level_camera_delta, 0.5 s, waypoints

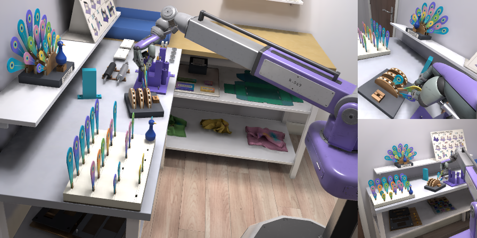R -72 604 1374, 7 94 -32, -93 -5 -35, 0, tips 15 40 121, 24 53 121, 6 52 123, -8 29 64, -17 31 57. Base. Camera 698, 5 51 86, 99 -11 0

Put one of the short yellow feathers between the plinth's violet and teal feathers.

R500500498500500500501t501513495i499497499m499493497r500500499l500500501 B500500500
